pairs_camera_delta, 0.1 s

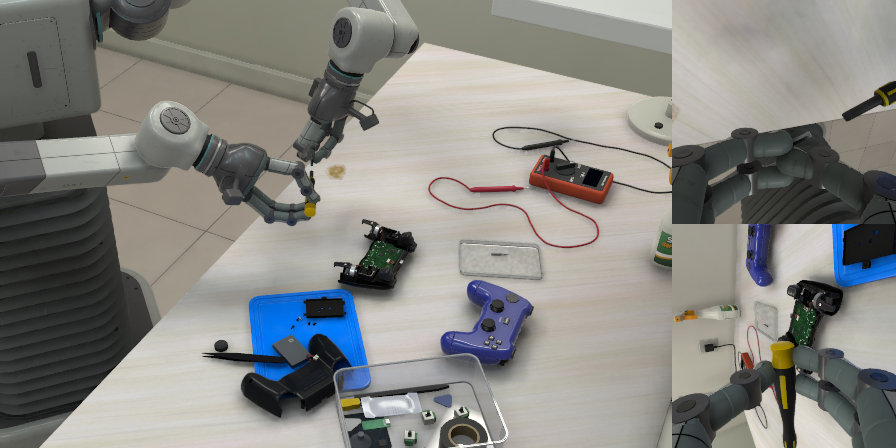R -46 -32 1439, 86 43 28, -51 69 51, 10, tips 0 -13 144, 12 13 146, -12 14 146. L -45 -109 1561, -35 77 53, -52 31 -80, 0, tips 0 4 129, 12 -3 131, -12 0 130. Camera 1738, 1 -79 -62

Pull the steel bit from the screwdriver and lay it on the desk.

R: position x=+0 y=-1 z=+0 grip=-10 thumb thumb_x=+0 thumb_y=+28 thumb_z=-16 index index_x=+0 index_y=-24 index_z=-12 middle middle_x=+0 middle_y=-25 middle_z=-13 | L: position x=+7 y=-14 z=+25 rotation rx=+1.3 ry=-2.0 rz=-3.1 thumb thumb_x=+0 thumb_y=-9 thumb_z=-6 index index_x=+0 index_y=+8 index_z=-5 middle middle_x=+0 middle_y=+6 middle_z=-4
